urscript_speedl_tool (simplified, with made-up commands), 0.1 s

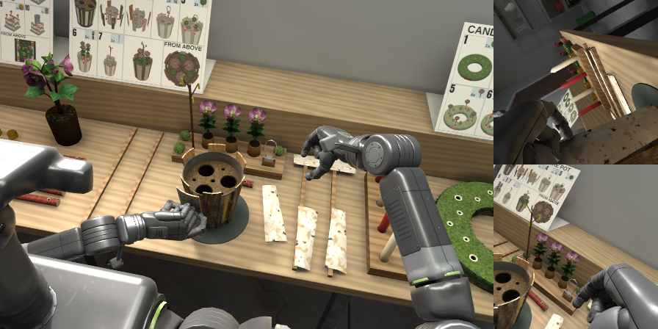R 166 619 592, -38 92 11, -11 -17 98, 26, tips 15 18 124, 15 76 125, 6 43 74, -10 40 66, -21 39 60. L -86 801 598, 43 22 87, -89 -2 45, 28, tips 16 -17 108, 16 -77 110, 7 -45 63, -10 -43 57, -22 -42 51. Base. Camera 1796, 4 73 68, 100 -6 0

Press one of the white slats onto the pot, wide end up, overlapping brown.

right: speedl(in_tool([0.000, 0.000, 0.000, 0.00, 0.00, 0.00]), a=5)
right: rq_move(185)
right: set_thumb([0.000, 0.000, 0.000])
right: set_index([0.000, 0.000, 0.000])
right: set_middle([0.000, 0.000, 0.000])
right: set_ring([0.000, 0.000, 0.000])
right: set_little([0.000, 0.000, 0.000])
left: speedl(in_tool([0.008, 0.001, 0.016, 0.00, 0.00, 0.00]), a=5)
left: rq_move(219)
left: set_thumb([0.000, 0.000, 0.000])
left: set_index([0.000, 0.000, 0.000])
left: set_middle([0.000, 0.000, 0.000])
left: set_ring([0.000, 0.000, 0.000])
left: set_little([0.000, 0.000, 0.000])
set_base([0.000, 0.000, 0.00])
